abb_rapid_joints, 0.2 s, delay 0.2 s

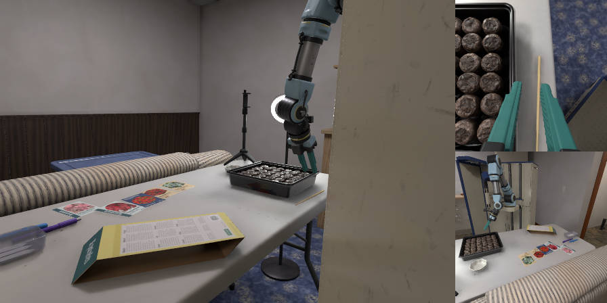R joints 89 33 14 138 80 -38 160, 140 -556 98, -43 -36 -83, -63 78 -1, 24. Torso joints 644. Camera 525 333 313, -11 -98 -17, -99 11 2
MoveAbsJ [88.8,33.0,14.4,137.5,79.9,-38.1,160.1], vmax, fine, tool0;
g_MoveTo 24.3;
Set_torso [643.9];

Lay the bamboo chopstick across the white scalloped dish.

MoveAbsJ [88.6,35.6,14.2,140.8,71.3,-40.8,168.7], vmax, fine, tool0;
